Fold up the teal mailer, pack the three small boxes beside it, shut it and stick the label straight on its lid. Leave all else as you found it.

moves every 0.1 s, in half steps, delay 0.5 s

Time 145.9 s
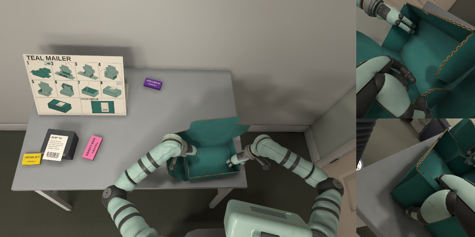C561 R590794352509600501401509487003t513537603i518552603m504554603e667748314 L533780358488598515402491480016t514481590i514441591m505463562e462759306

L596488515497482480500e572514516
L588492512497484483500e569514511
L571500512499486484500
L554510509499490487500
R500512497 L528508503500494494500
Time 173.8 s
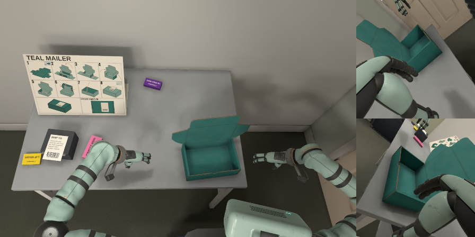C561 R611760342492600503405491531070t512498604i517581605m503581605e691731289 L482760339508600503405508471066t512500605i518421606m503422605e431706266

B501505493
B502514481
B504524467
R492496500499500499500 B506534454
R492496500 B507542443
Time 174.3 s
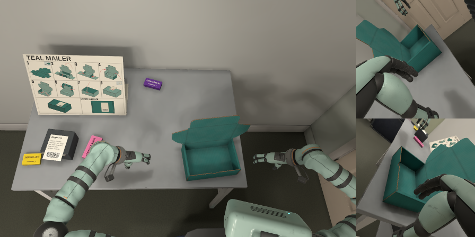C561 R611759341492600503405491531070t512498604i517581605m503581605e692730288 L481760339508600503405508471066t512500605i518421606m503422605e431706265

B508547435
B510549431
B510551429
B510550431
B509546436
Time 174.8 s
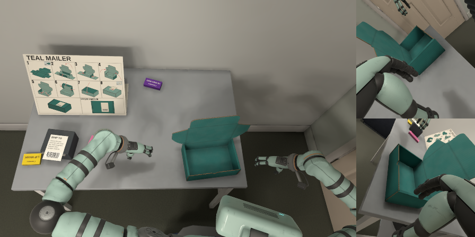C561 R611759337492600503409491542070t512498604i517581605m503581605e686731278 L483760350508600502402508482066t512500605i518421606m503422605e425706280

B508540444
B506533454
B504524466
B502514481
hold
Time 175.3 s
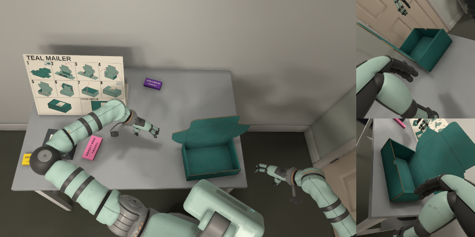C561 R609759327494600505424492564070t512498604i517581605m503581605e667731251 L488760374508600499401508509066t512500605i518421606m503422605e415706321

hold
hold
hold
hold
hold
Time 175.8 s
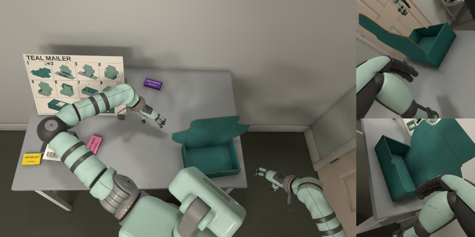C561 R608759323494600506433492574070t512498604i517581605m503581605e652730237 L494760385508600498403508522066t512500605i518421606m503422605e415706346

hold
hold
hold
L501498496
L506498494500504500500e500524508
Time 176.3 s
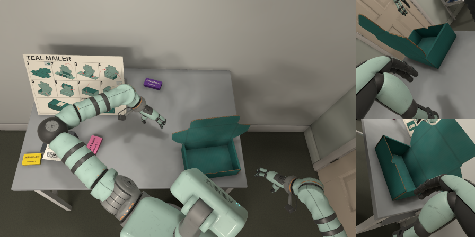C561 R608759323494600506433492574070t512498604i517581605m503581605e652730237 L494760385508600498403508522066t512500605i518421606m503422605e415706346

L511498492499508501500e500544514
L510500493499506501500e500556514
L503500497e497566508
L493496501501496499500e496564501
L487496504501494499500e492556494
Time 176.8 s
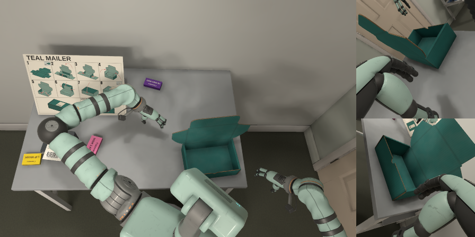C561 R608759323494600506433492574070t512498604i517581605m503581605e652730237 L495760384508600498403508523066t512500605i518421606m503422605e415706346

L486496503501494499500e496538496
Le500518500
hold
hold
hold
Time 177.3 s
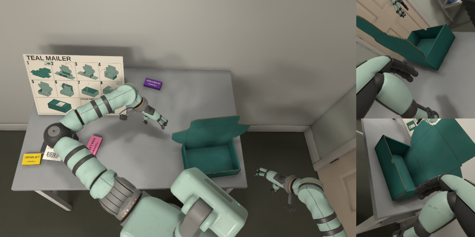C561 R608759323494600506433492574070t512498604i517581605m503581605e652731237 L496760384508600498403508524066t512500605i518421606m503422605e414720348

hold
hold
L497496497
hold
hold
L498498524500486500500t500498500m500502500
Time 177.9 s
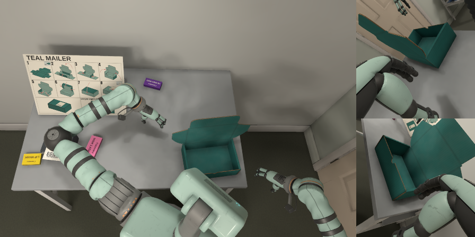C561 R608759323494600506433492574070t512498604i517581605m503581605e652731237 L494760385508600498403508522066t512500605i518421606m503422605e413725347

L498500552500472503500t500497500m500501500
L496502565500466503500t501487501i499507501m500504500
L495502569503464503500t500499500i500503500m500501500
L495502572503462503500t500492500i500505500m500504500
L495502572503462503500t500505499i500499499m500499500
L496502571503462503500i500498499
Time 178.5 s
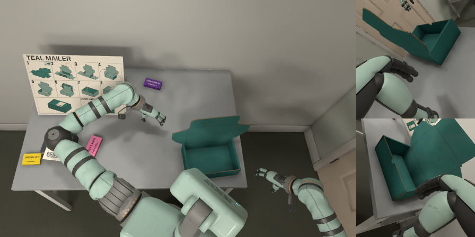C561 R608759323494600506433492574070t512498604i517581605m503581605e652730237 L494760389508600499401508515065t512499605i518421606m503422605e413725347

L498502572503462503500
L496502574503462503500
L496504571503462503500
L496502571503462503500
L495502572503462503500
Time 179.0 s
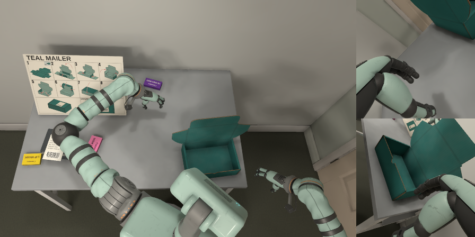C561 R608759323494600506433492574070t512498604i517581605m503581605e652730237 L493762409505600502402505480056t513494605i518426606m503425605e418726352

L498502572503462503500
L498502572503462503500
L498502572503462503500
L496502571504462504500
L498508566503462506500
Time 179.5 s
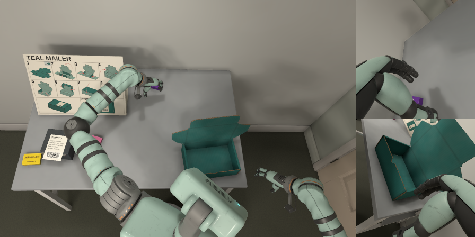C561 R608759323494600506433492574070t512498604i517581605m503581605e652730237 L492764430501600503415503447061t513497604i518424605m503423605e426729359

L498514561501462504500
L498524549503462503500
L498534535504462504500
L500542520504466504500
L500542508503470503500
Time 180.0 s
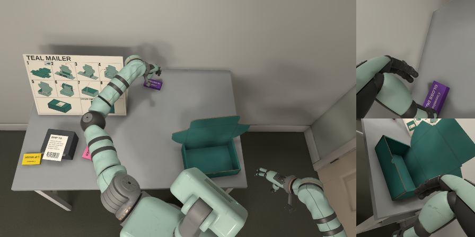C561 R608759323494600506433492574070t512498604i517581605m503581605e652730237 L491765450497600504439501421061t513497604i518424605m503423605e439731367

L499526501501482501500
hold
L500498497
hold
L500500497
